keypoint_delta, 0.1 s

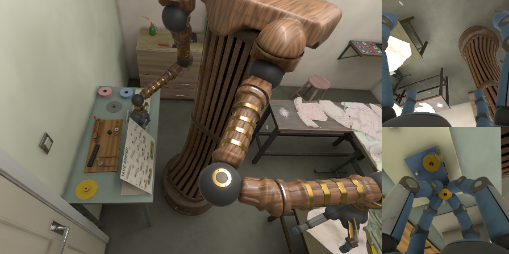R -253 1291 962, 0 100 -1, 46 -1 -89, 18, tips 0 -19 178, 19 0 177, 0 19 178, -19 -1 178. L 535 737 191, 0 100 0, -91 0 -42, 195, tips 0 110 179, 110 0 179, 0 -110 179, -110 0 179. Base. Camera 1339, 8 79 60, 100 -10 0

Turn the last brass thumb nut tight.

R502499499515500491481501512t500510494i489501494m499487493r513500493 L500500500 B500500500
